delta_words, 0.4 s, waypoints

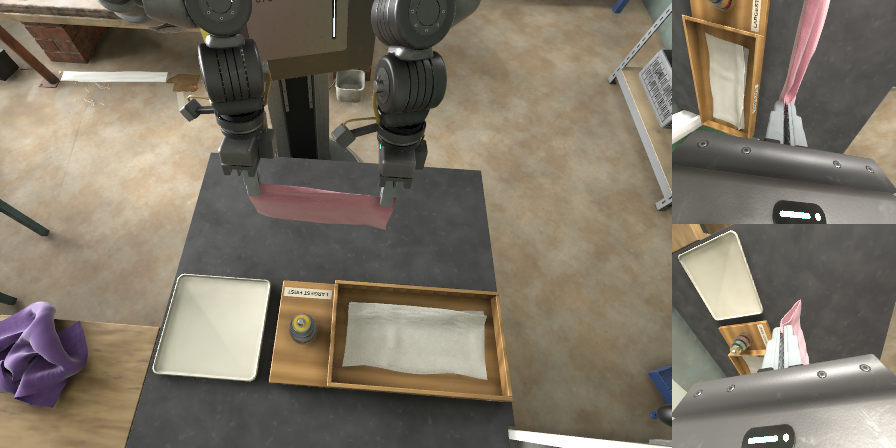R -136 537 347, -2 97 -24, 8 24 97, 3. L 94 537 327, -2 97 -24, 8 24 97, 4. Camera 718, 1 89 46, 100 -1 0

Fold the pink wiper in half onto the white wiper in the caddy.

R right 94 down 2 near 49 tipnear 5 tipleft 1 open 3 L right 96 down 1 near 47 tipnear 5 open 2
